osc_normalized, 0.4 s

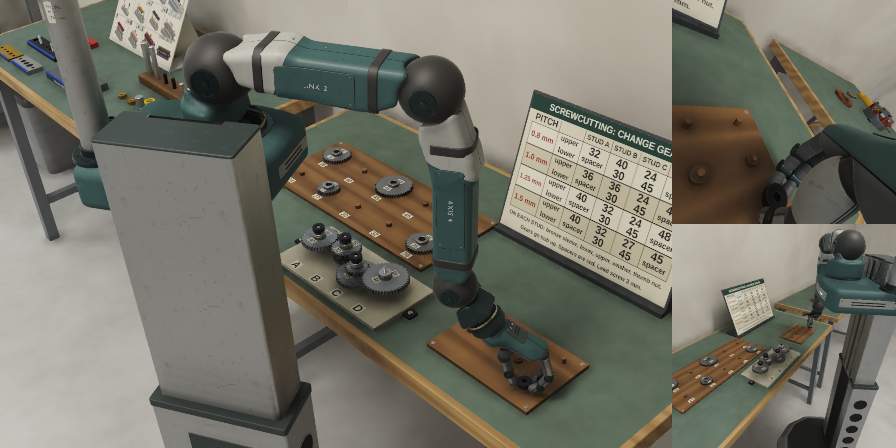R 85 -488 24, 0 -2 -100, 2 -100 2, 20, tips 16 27 124, 23 63 125, 6 61 125. Base. Camera -1077 -696 1173, 75 35 -56, 36 -93 -9

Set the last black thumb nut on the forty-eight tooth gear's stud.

[0.199, 0.327, 0.169, -0.002, -0.002, 0.124, 0.90, -0.001, 0.016, -0.006, -0.002, -0.012, -0.001, 0.002, -0.006, 0.000, 0.000, 0.000, 0.000]
